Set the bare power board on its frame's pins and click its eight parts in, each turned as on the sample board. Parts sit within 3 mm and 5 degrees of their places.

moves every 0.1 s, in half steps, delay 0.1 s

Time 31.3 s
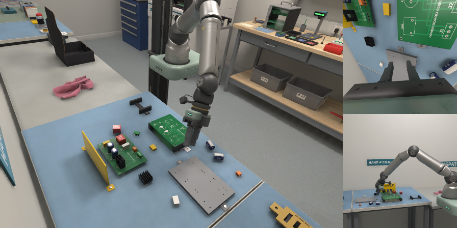C537 R527642391482585451568547557034e538536492

R492502464483562439500
R490504464485564439500
R490504464489564441500
R490506466493564440500
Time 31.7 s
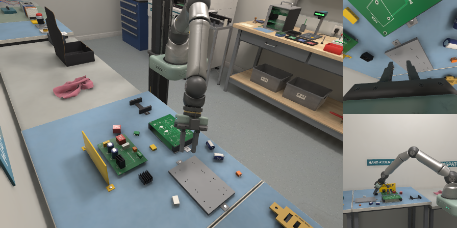C537 R525642384495584446597516516034e528538488

R490504464495564438500
R492504464497564438500
R492504466499564440500
R492506466501566440500
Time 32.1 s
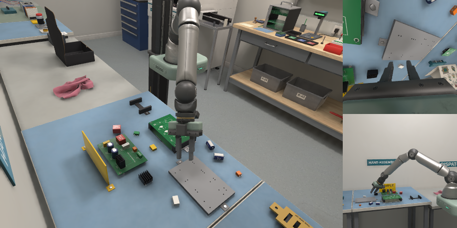C537 R523643377506582443590471467034e519542484

R490506464503566440500
R492506464503564438500
R490506464505564440500
R490506464507564440500
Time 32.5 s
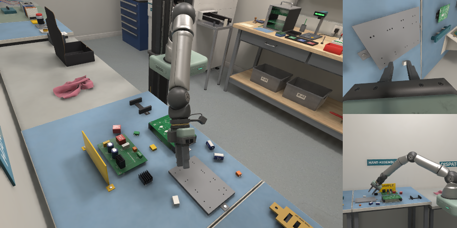C537 R521645368514578439533438429034e514549480

R494506464507564440500
R490508464507566440500
R492510464507564438500
R492510464507564438500
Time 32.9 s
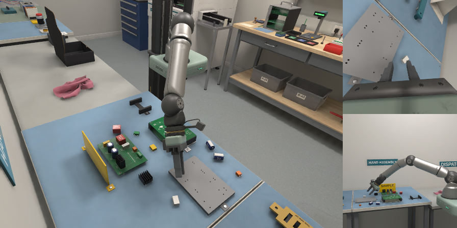C537 R519646360518574435466443426034e514557477

R488510465509564437500
R492512464509564437500
R490516464509562439500
R492520470505552450500
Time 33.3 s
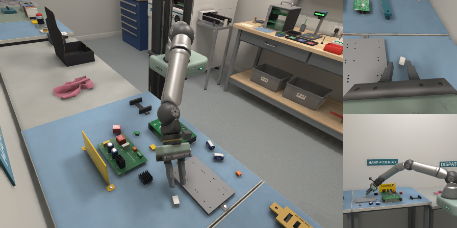C537 R517649353519570431419471449034e515567474

R495522478504540460500
R497512488503522478500
R498504496500508494500
hold
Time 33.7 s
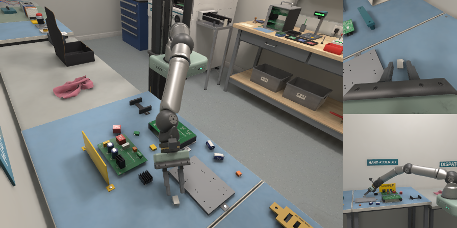C537 R516652348518567428403500476034e515576472

hold
hold
hold
R502508494500498500500
R503516490
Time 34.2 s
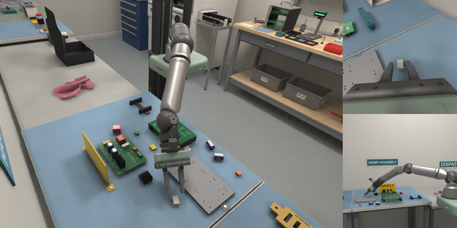C537 R516653348518567428403500476034e515575472

R503520488502498500500
R503516488
R502512492
R500506496
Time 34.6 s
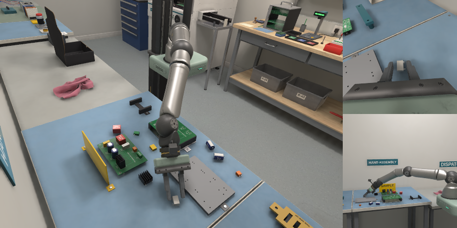C537 R517656346519567428403500475034e515583471

R500500498
hold
hold
R500500500500500500466
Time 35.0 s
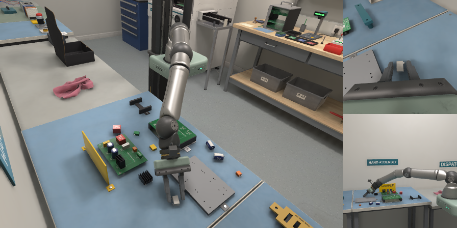C537 R517657345519567428403500475034e515585471

hold
hold
hold
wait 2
R501482510500496500500
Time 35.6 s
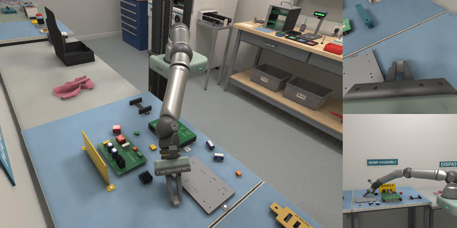C537 R517657345519567428403500475017e515585471

R503464524500490500500
R517462551502474500500
R536476574504454502500
R547486582502444500500
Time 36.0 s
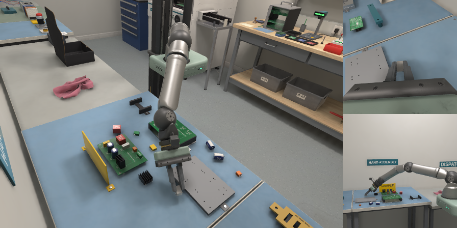C537 R519651353528568432408500461017e513573473

R546496578500446498500
R533510558498458498500
R520518537498472498500
R509522518
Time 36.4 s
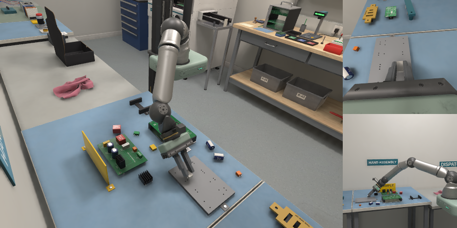C537 R528651368550567446427500432017e504562476

R502516506500496500500
hold
hold
hold
R500502500
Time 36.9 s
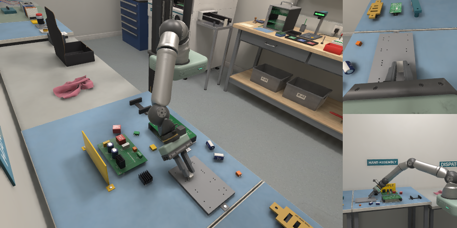C537 R528654369552567447429500429017e503564475

R500502500500500500514
hold
hold
hold
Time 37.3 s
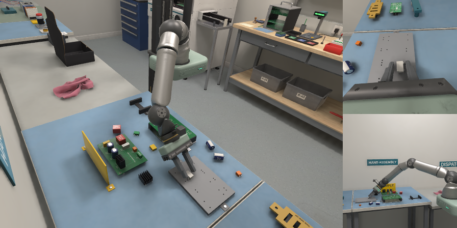C537 R528654369552567447429500429031e503564475

R500498500
R496490502
R492480506
R491474511
R491474511
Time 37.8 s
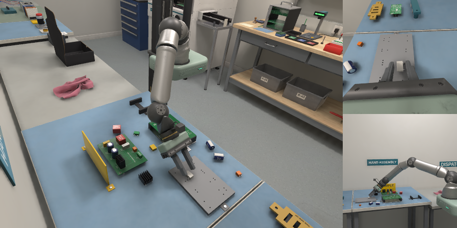C537 R528652370552567447429500429031e503562476

R492484506
hold
hold
hold
R494482506498498504500
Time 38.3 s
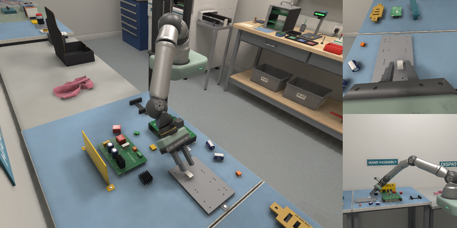C537 R526648371552567447429500429031e502558477

R489466513495496510500
R493472510486486535500
R502490506479474561511
R512500501478468571500
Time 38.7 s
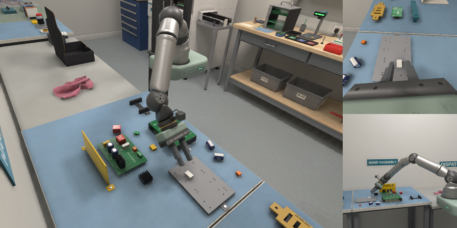C537 R524644373549569446431492428031e504552480

R508502502482466575500
R506506500488464575500
R510506499492464575500
R508508500498464574500
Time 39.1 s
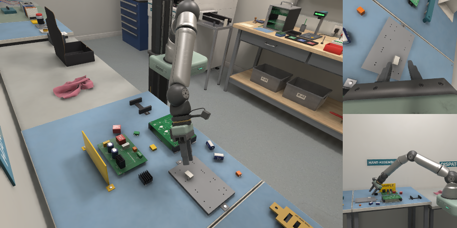C537 R526643373519581444474449418042e521547482

R510508499504462574500
R510510499510462574500
R508512500514462573500
R510514499520462573500
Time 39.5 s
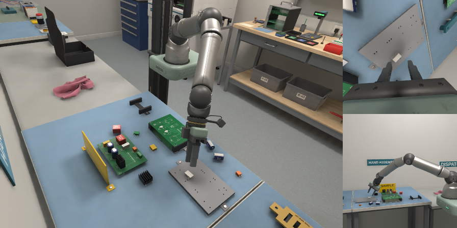C537 R528645373488584446528451417042e545553484

R510516499526464569500
R508520500525470559500
R504520500520478545500
R502514500511488523500
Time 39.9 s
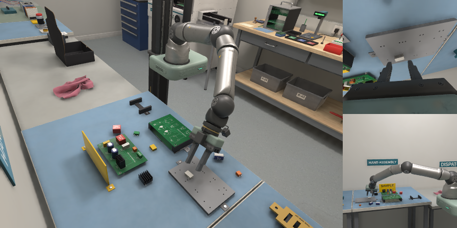C537 R530648373460579453566489425042e558569484

hold
R498500502500500502500
hold
hold
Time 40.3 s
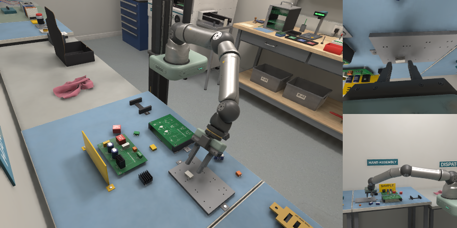C537 R530649373454577455570500429042e560574484

hold
hold
R498500500
hold
hold
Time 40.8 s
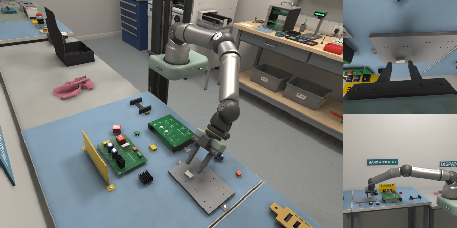C537 R530649373454576455570500429042e560574484

hold
R496510494
R491520490500498498500
R491522488
R494516492
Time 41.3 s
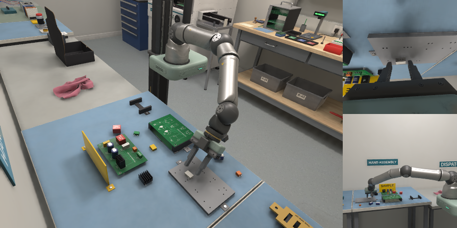C537 R529652372455577455571500429042e558576483

R496512494
R498506496
hold
hold
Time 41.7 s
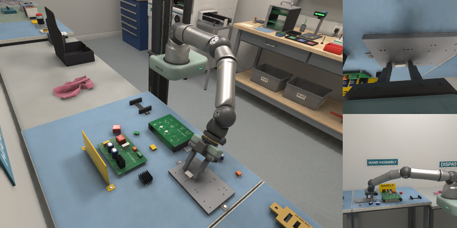C537 R528654370455577454571500429042e557578482

R500500500500500500460
hold
hold
hold
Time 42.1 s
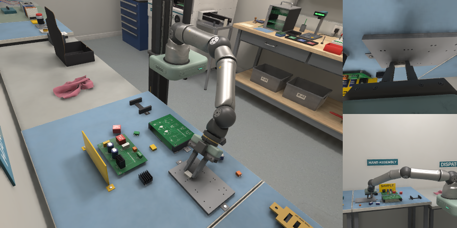C537 R528654370455577454571500429028e557578482

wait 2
R498478504504490504500
R497456512508478508500
R495452526519454515500
R490464537527432523500
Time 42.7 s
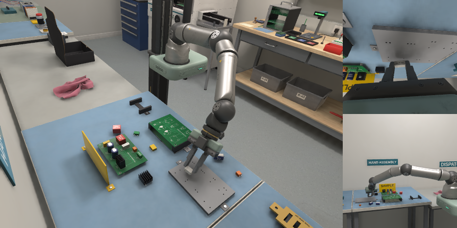C537 R527648372458577453579506439028e557572483

R488474543527422527500
R490480545526418529500
R492484544524418531500
R490486543520418531500
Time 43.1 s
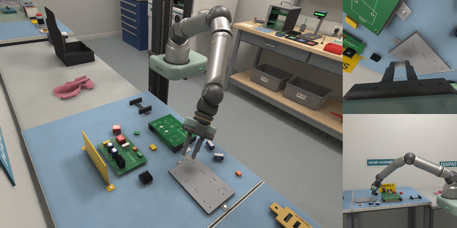C537 R525643382471580447595532497028e551550488

R490490543516416531500
R488490543514416533500
R488490543510416534500
R490492543506416534500
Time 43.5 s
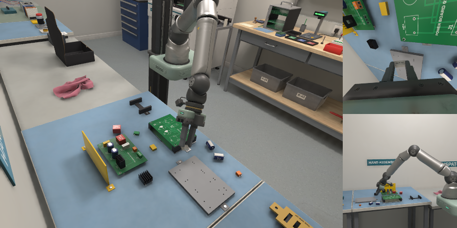C537 R523641391486581443566550556028e536535492

R490494543502416534500
R490496543498418536500
R488496543494418536500
R488498543492418536500
